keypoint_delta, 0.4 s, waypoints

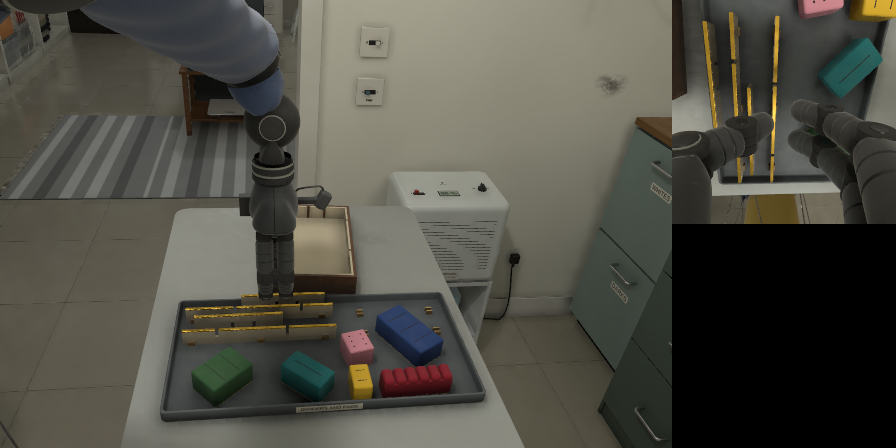R -64 544 692, 3 100 -8, 12 -8 -99, 13, tips 0 -21 175, 15 15 177, -15 15 177. Base. Camera 677, 3 53 85, 100 -6 0

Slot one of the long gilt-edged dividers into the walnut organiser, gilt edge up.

R501519507498499497498500505t500503500i500502501m500501500 B500500500
